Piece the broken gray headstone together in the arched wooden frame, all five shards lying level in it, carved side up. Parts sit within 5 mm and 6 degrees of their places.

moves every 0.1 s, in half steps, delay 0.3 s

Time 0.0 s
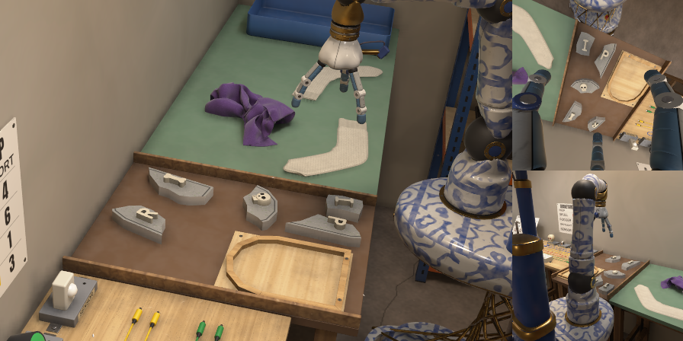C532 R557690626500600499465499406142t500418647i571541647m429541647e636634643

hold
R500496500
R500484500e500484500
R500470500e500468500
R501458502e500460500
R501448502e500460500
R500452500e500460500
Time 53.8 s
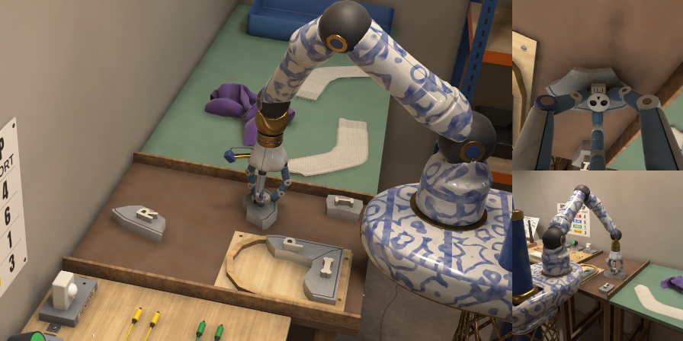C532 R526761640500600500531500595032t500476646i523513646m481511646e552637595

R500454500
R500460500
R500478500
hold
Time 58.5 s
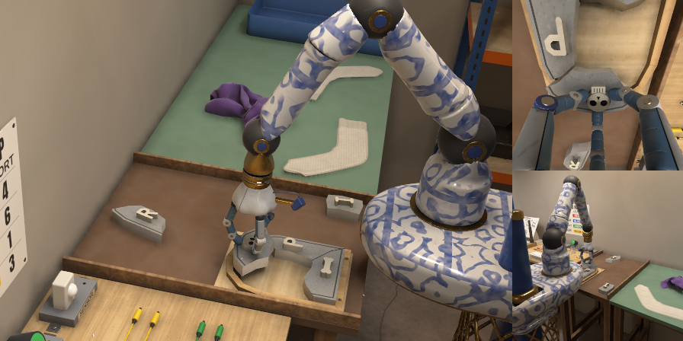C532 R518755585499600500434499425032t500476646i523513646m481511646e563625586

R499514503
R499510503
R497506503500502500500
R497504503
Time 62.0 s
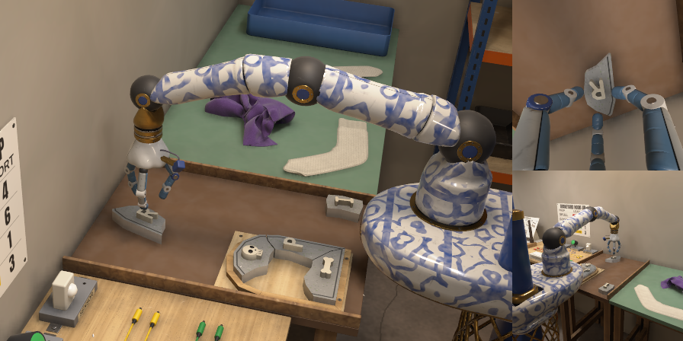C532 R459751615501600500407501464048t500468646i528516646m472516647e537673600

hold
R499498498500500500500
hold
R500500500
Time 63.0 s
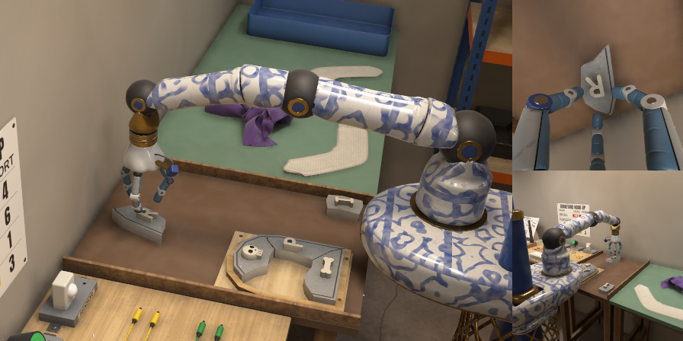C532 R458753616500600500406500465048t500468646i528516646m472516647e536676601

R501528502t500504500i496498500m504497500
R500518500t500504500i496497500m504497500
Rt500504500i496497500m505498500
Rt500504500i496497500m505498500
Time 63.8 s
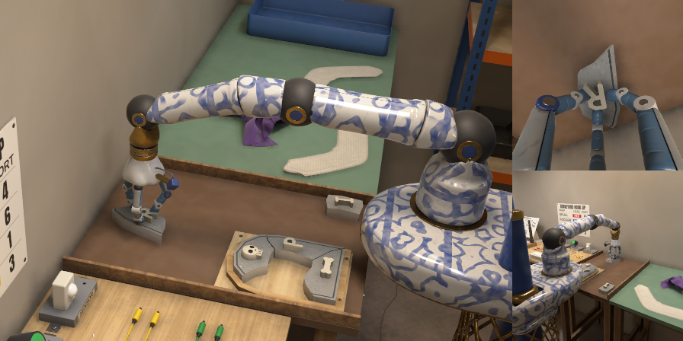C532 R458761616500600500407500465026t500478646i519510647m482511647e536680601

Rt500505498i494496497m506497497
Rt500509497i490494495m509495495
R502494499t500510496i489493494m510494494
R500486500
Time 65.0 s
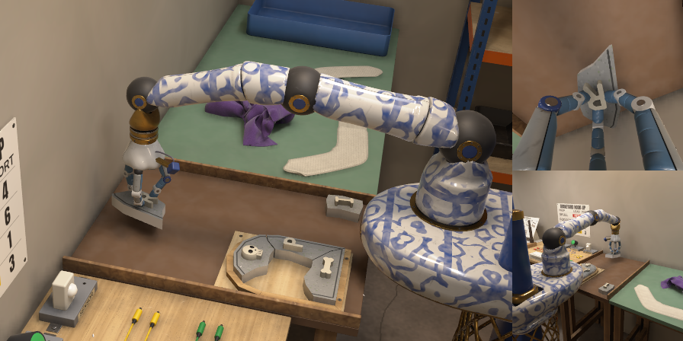C532 R458750616500600500407500465021t500480646i516510646m486509646e537673601

hold
R510488492
R524480484499498498500
R553478464499494498500
R579482447499490498500
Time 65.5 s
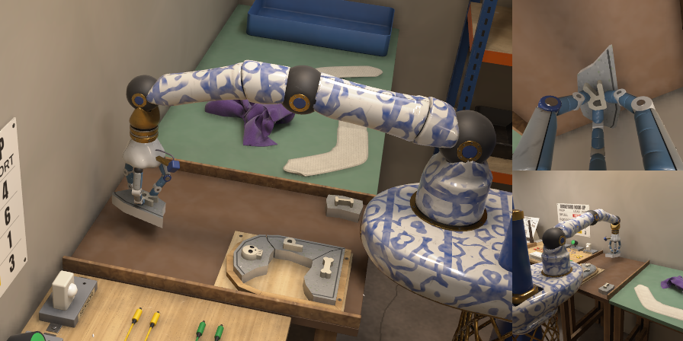C532 R459749615500600500406500465021t500480646i516510646m486509646e537671600

R597486435500490500500
R604494433499488498500e554402453
R604496433499488496500
R602496433501490496500i491492495m508493496
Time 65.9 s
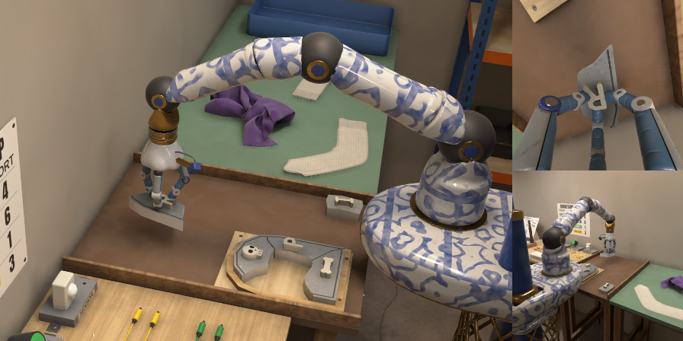C532 R474746605499600500409499460021t500480646i516510646m486509646e546647593

R604498433501490497500
R604498431499488498500
R602498433499488496500
R602498433499488496500
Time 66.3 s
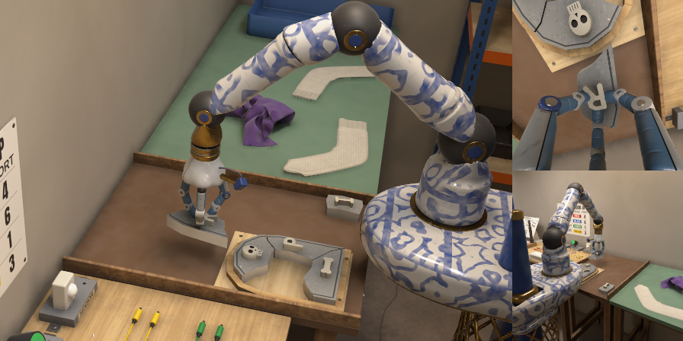C532 R497746590500600500412500452021t500480646i517509646m486509646e558630584

R602498433499490496500
R599500436501490497500
R579510447501492497500
R559522460499494496500
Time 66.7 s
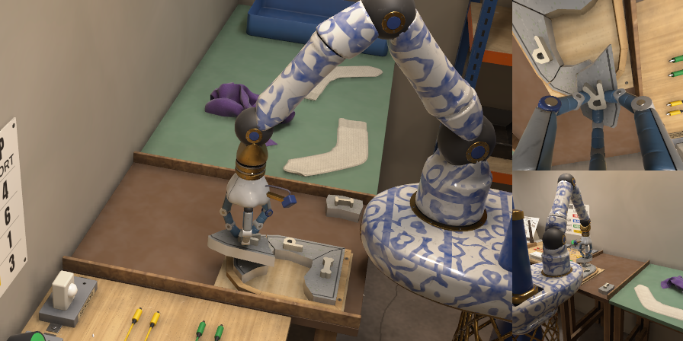C532 R520746576501600500417500445021t500480646i517509646m486509646e570620579

R533528479
R513526494
R502514499
hold
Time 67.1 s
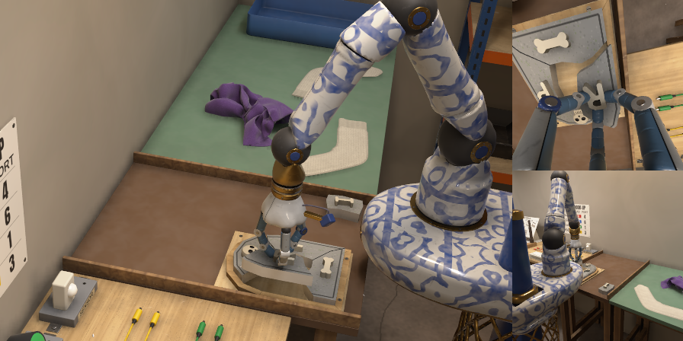C532 R533750567502600500419501441021t500480646i517509646m486509646e574618575

R500500500
hold
hold
hold
hold
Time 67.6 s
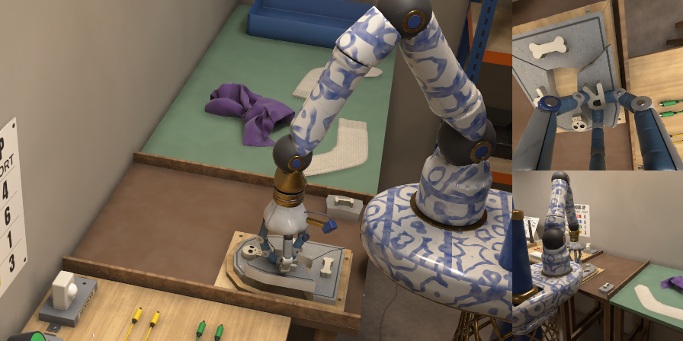C532 R533752567502600500419502441021t500480646i517509646m486509646e573619575

R497504499501500502500
R497508499
R497510499501502502500m507493496
R497512499
R500512500
R501510502
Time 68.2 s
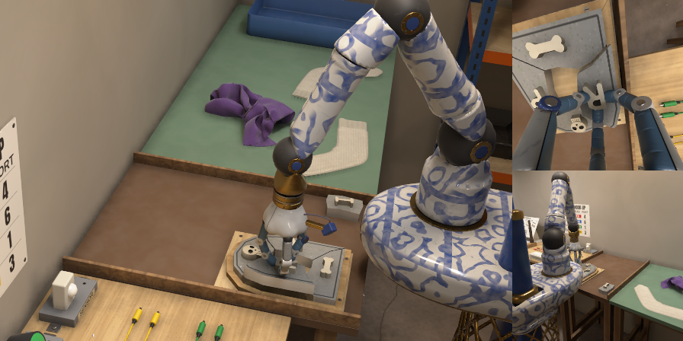C532 R533753567501600500419501442021t500480646i517509646m486509646e572620574

R502506506
R502504508
R502504506
R501506504
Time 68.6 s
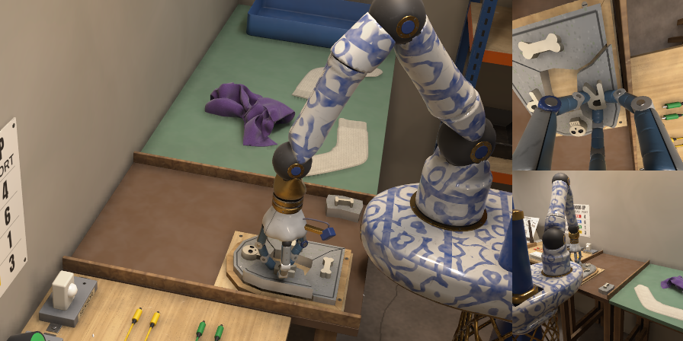C532 R533756567501600500419501442021t500480646i517509646m486508646e570622574

R501510502
R500514500
R499514498
R499510496
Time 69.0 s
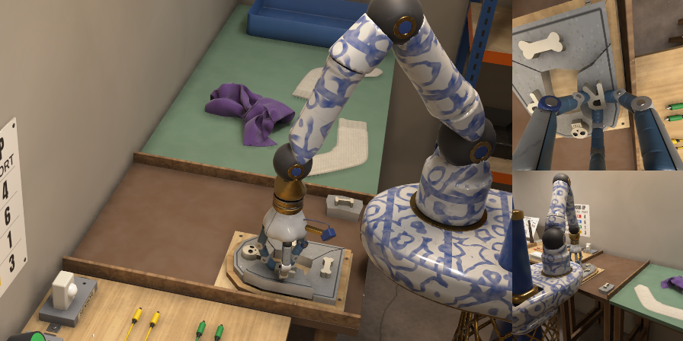C532 R533757568501600500419501442021t500480646i517509646m486508646e569622574

R499506496
R499504496
hold
hold
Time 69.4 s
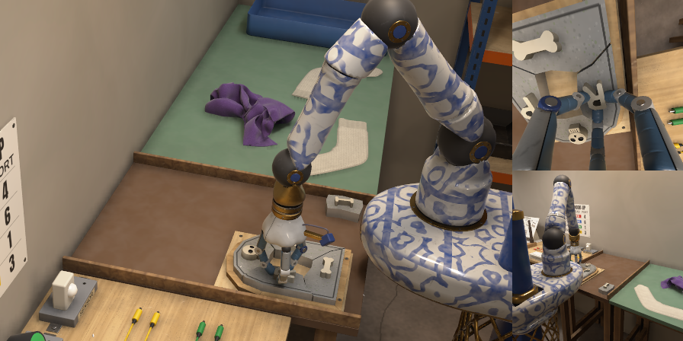C532 R533760567501600500419501442021t500480646i517509646m486508646e567624573

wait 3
Rt500505498i496497498m503497498
R502502499t500499500i499500500m501500500
R502502499500502500500i501500500m499500500
Rt500499500i501501500m498501500
Rt500498500i502501500m498501500
Rt500498500i503502500m497502500
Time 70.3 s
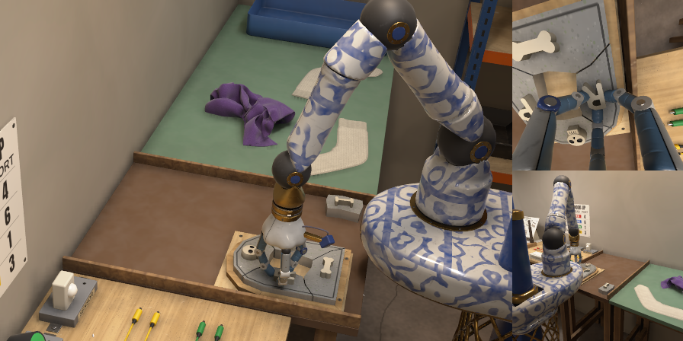C532 R533760567501600500418501442023t500478646i517509646m485509646e567624573

Rt500496500i504502500m497502500
R500498500
R500488500i502501500
R501474502t500501500i501501500m497502500
R503456510500498500500t500501500
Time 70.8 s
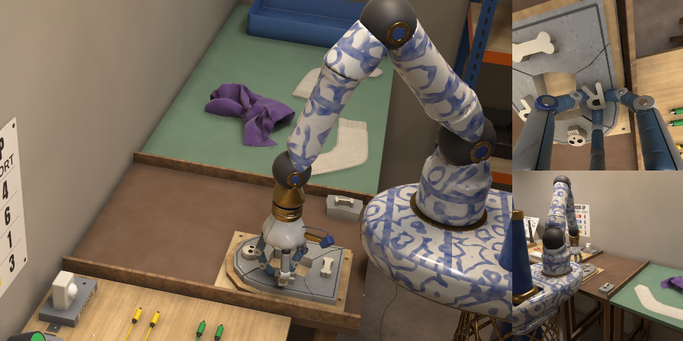C532 R533760567501600500418501443030t500474647i520511646m482510646e567624573

R509444522500496500500i501501500m497502500
R526458555500492500500
R543480587500488500500
R552492607500486500500i500501500
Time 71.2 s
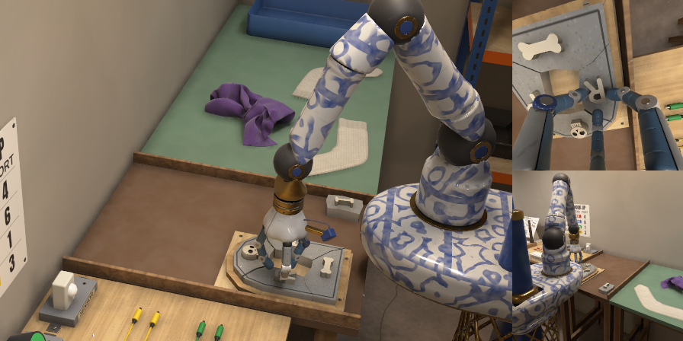C532 R534753568501600500419501442034t500474647i522512646m479512646e574618576

R554496615500484500500
R549498619501482497500
R543500621501484497500e517494558
R543500625502484499500e518496561
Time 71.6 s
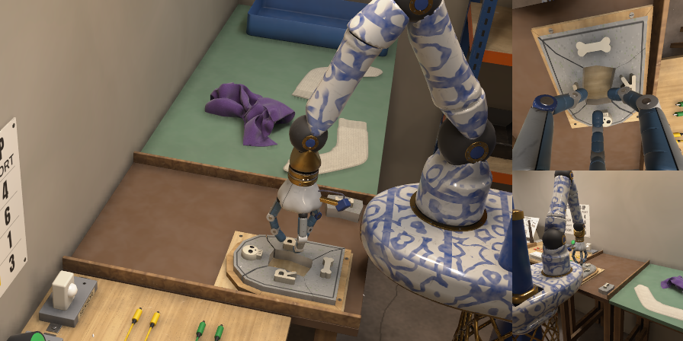C532 R543749588500600500424500434035t500474647i522513646m478513646e580613590

R546500628502484499500e520498567
R555500625502484499500e526500567
R564500618502484499500e533502563
R566506599502486499500e529504556
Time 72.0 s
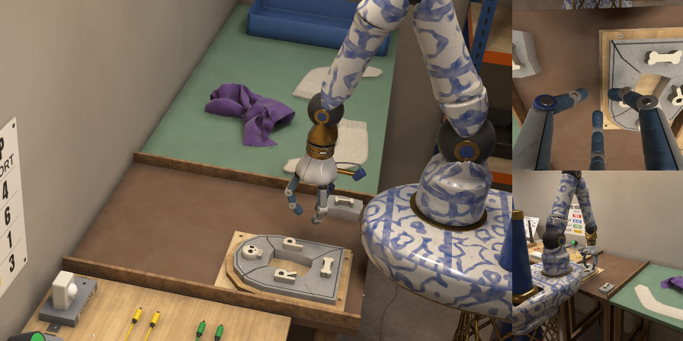C532 R553748615500600500434500425035t500474647i522513646m478513646e585612605

R560514575502488499500e518508549
R537520543502492499500e503512537
R514522518e490514522
R502514506e489510510
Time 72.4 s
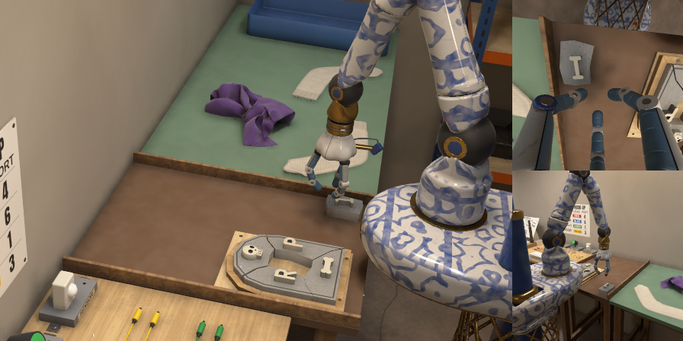C532 R567749638500600500442500418035t500474647i522513646m478513646e591613618

Re494502502
R500500500500500500500
hold
hold
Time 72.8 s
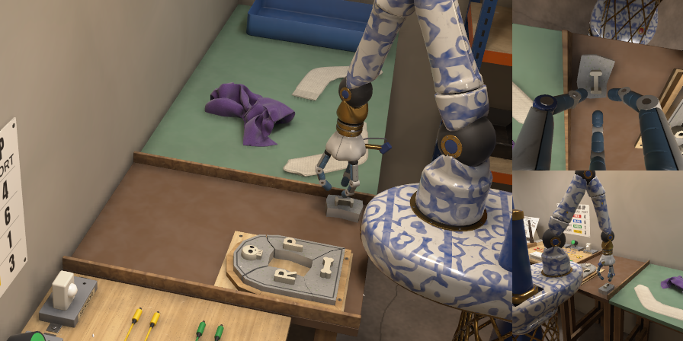C532 R570753643500600500444500417035t500474647i522513646m478513646e590615621

R501510502t500503500i498499500m501499500
R501522504t500505500i497498500m503498500
R501532504t500505500i497498500
R500536500t500505500i496498500m503498500
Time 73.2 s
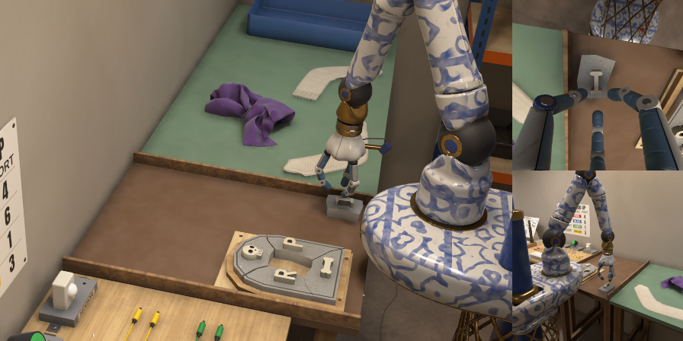C532 R570753643500600500444500417035t500474647i522513646m478513646e590615622

R500530500t500505500i496498500m503498500
R500520500t500505500m503498500
Rt500505500i496498500m504498500
Rt500505500i496498500
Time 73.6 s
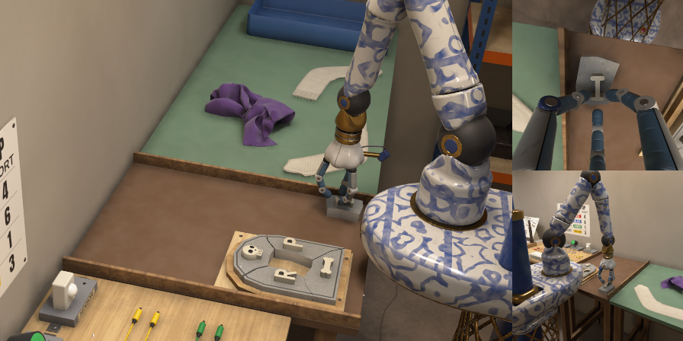C532 R571760643500600500444500417026t500480647i519511646m481511646e585620628

Rt500505500i496498500m504498500
Rt500505500i496498500m504498500
Rt500505500i496497500
Rt500505500i496497500m504498500
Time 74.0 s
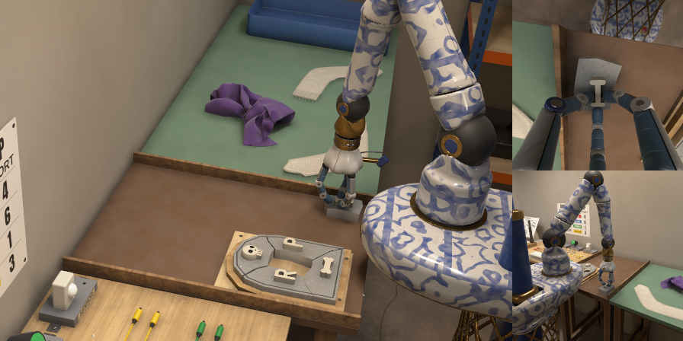C532 R571762643500600500444500417016t500487647i514509646m484509646e584621628

Rt500501500i499499500m501500500
Rt500504497i495497497m505497497
R500496500t500507495i491494494m509495495
R500488500t500509495i489493493m511493494
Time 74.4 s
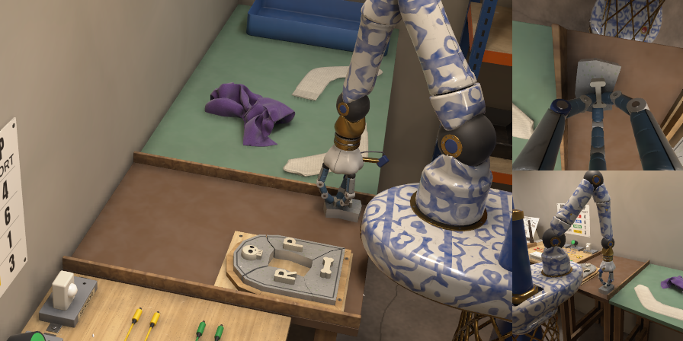C532 R571762643500600500444500417009t500491648i512507647m487508647e584621628

R500472500m510494495
R500458500
R501456502
R501460502
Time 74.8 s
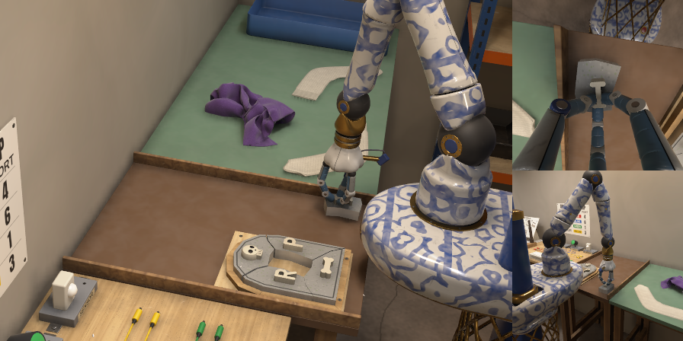C532 R571759643500600500444500417007t500491646i511507646m488507646e586619626

R500476500
hold
hold
hold
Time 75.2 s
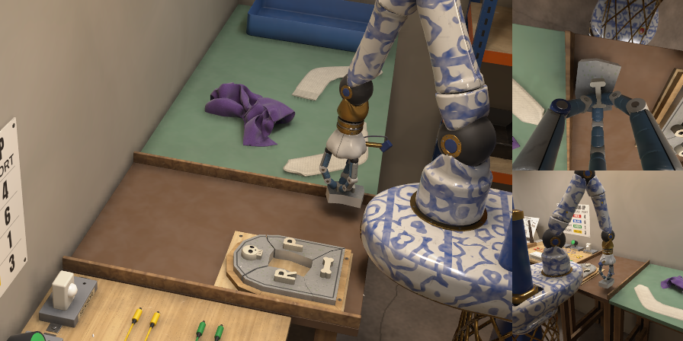C532 R571751643500600500444500417007t500491646i511507646m488507646e592613621

hold
R494488494
R483478480500502500500
R462476455500504500500
R444480432499508498500
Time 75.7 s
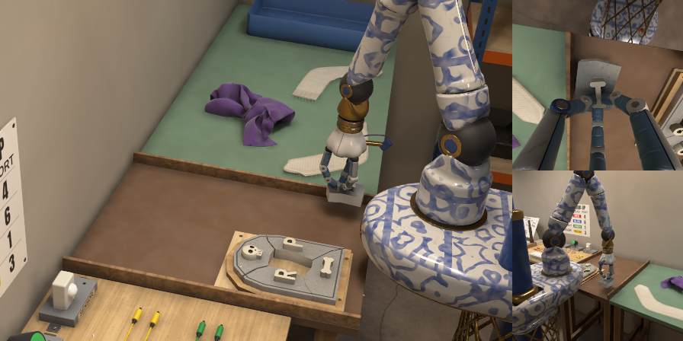C532 R570751643500600500444500417007t500491646i511507646m488507646e592613620

R439488415499508498500
R441498403500508500500
R450500396498510501500
R455500395498510501500
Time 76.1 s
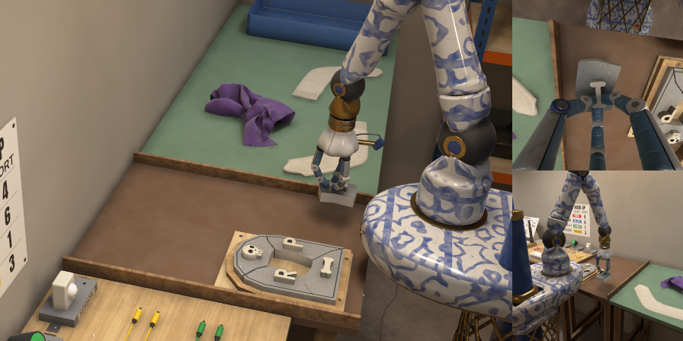C532 R561746631501600500441501419007t500491646i511507646m488507646e590611609

R454500397499508503500
R451500400498508501500
R447500402498510501500e473512448
R446504406498508501500
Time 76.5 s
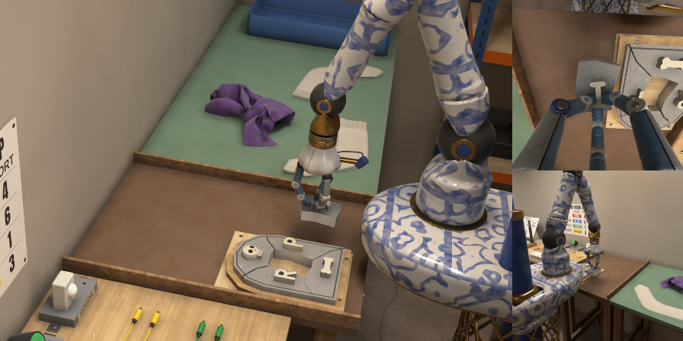C532 R550746609501600501436501424007t500491646i511507646m488507646e584611598

R456514422498506501500
R467524443498506501500
R481528468
R494526489
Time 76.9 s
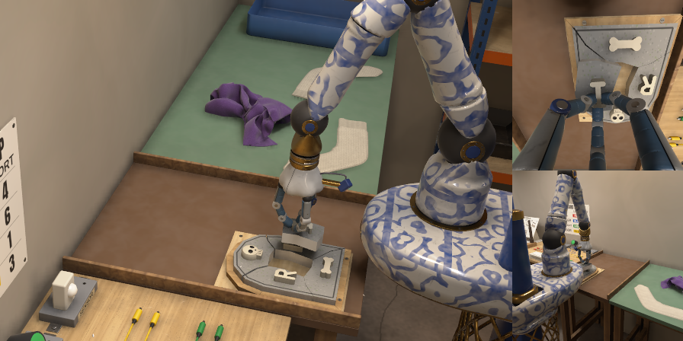C532 R539747588501600500431501428007t500491646i511507646m488507646e578614587

R500514500
hold
hold
hold
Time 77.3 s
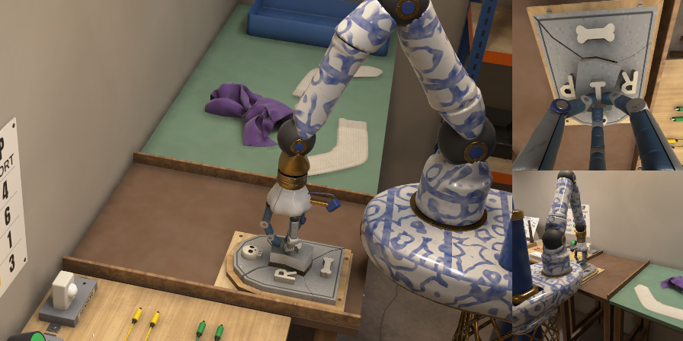C532 R535752582501600500429501429007t500491646i511507646m488507646e572618585

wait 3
R502502499501500502500
R502506499
R500508500
R500508500
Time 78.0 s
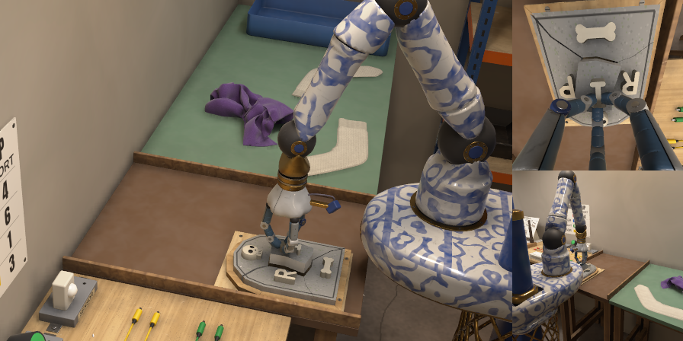C532 R535752582501600500429500429007t500491646i511507646m488507646e572618585

R500510500
R502510499
R500506500
hold
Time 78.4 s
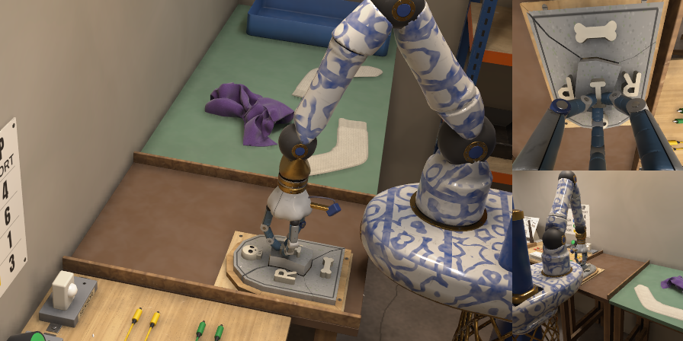C532 R535754582500600500429500429007t500491646i511507646m488507646e571619585

hold
hold
hold
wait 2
R500504500
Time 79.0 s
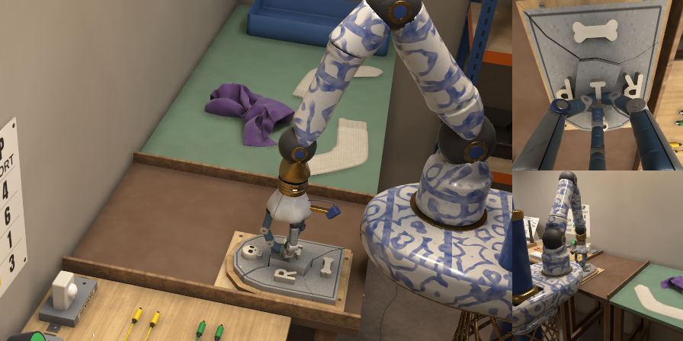C532 R535755582500600500429500429007t500491646i511507646m488507646e570620585

R500510500
R500514500
R501516502
R501514502
R500510500
hold
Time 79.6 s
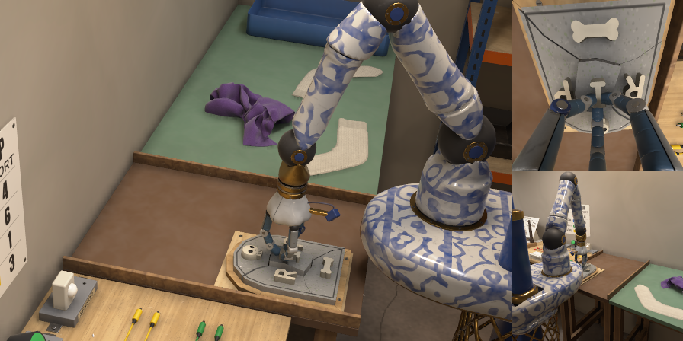C532 R535758582500600500429500429007t500491646i511507646m488507646e568621584

hold
hold
Rt500508496i491493494m509493494
hold
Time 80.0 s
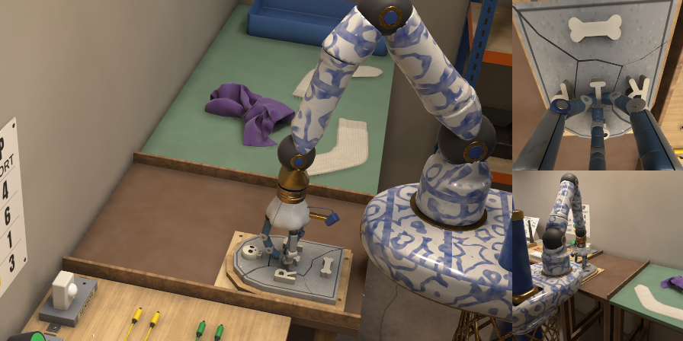C532 R535760582500600500429500429007t500491646i511507646m488507646e567622584

hold
R500502500501500497500t500504498i495497498m505497498
Rt500501500i500501500m500500501
R500502500t500499500i501501500m499501500
Rt500498500i501501500m499501500
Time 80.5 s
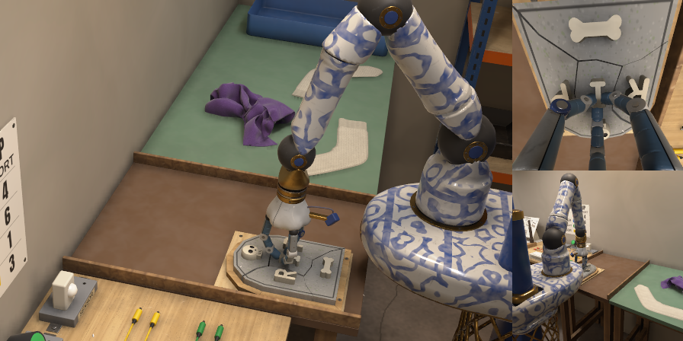C532 R536760582501600500429501429007t500491646i511506646m488506646e566622584

Rt500498499i502501499m498501499
Rt500497500i502501500m498501500
Rt500490500i508504500m493504500
R500498500t500485500i512506500m488507500
R500488500t500487500i509505500m491506500
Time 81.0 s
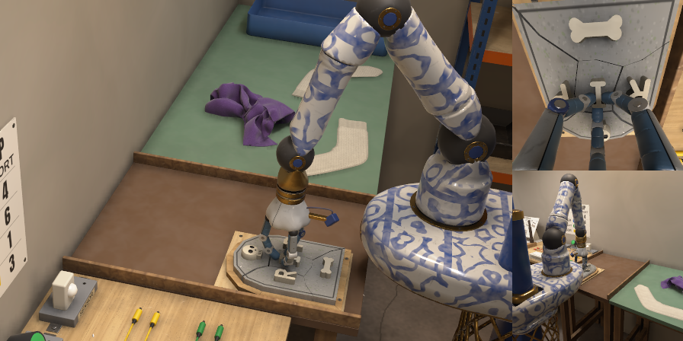C532 R536760582501600501429501429013t500488646i513508646m486508646e566623584

R500476500m495503500
R500452500
R498430501
R498418501
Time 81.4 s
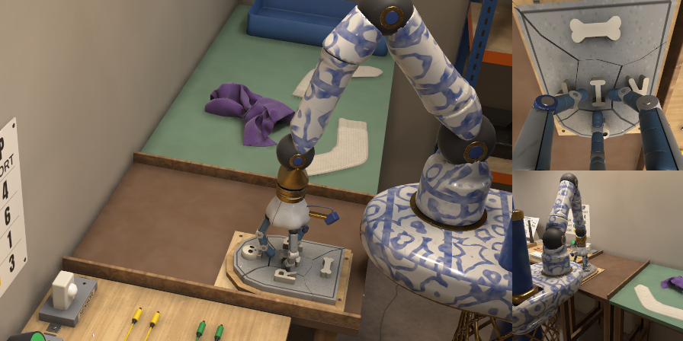C532 R536758582501600501429501429038t500473647i523514646m476514646e568621584

R498416501
R498418501502500499500
R498424501
R500444500
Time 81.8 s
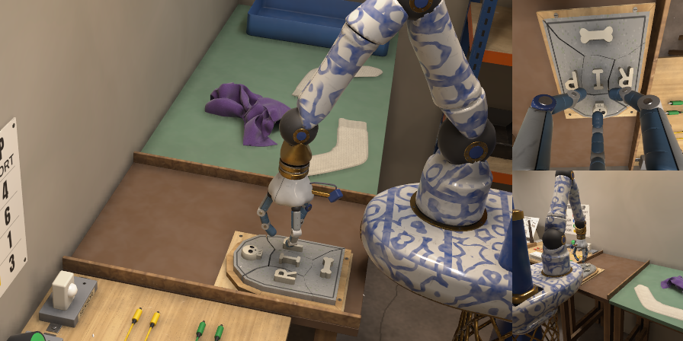C532 R535741582501600500429501429039t500473647i524514646m476514646e582612586

R501466502
R498484501
hold
hold
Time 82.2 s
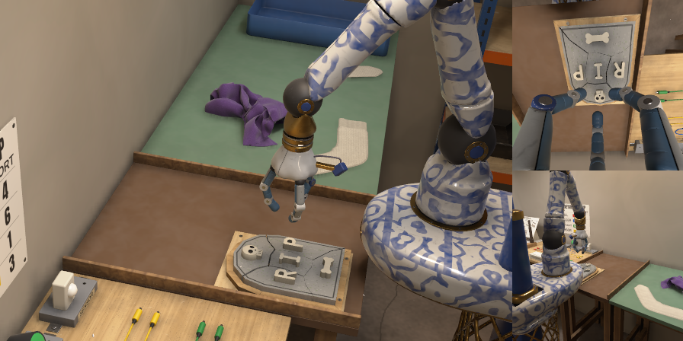C532 R536728582501600501429501429039t500473647i524514646m476514646e592608587

hold
hold
hold
hold
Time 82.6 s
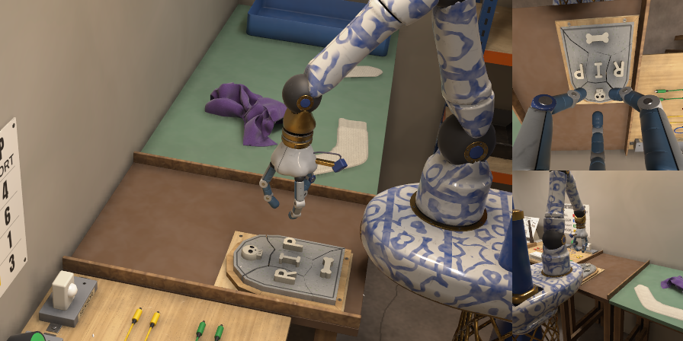C532 R535728582501600501429501429039t500473647i524514646m476514646e592608587

hold
hold
hold
hold
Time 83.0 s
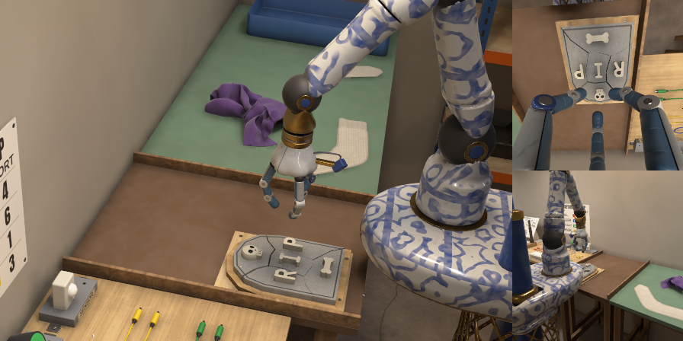C532 R535728582501600501429501429039t500473647i524514646m476514646e592608587

hold
hold
hold
hold
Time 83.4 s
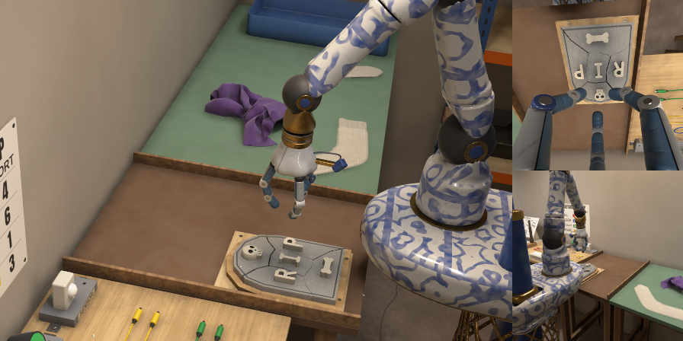C532 R535728582501600501429501429039t500473647i524514646m476514646e592608587

done
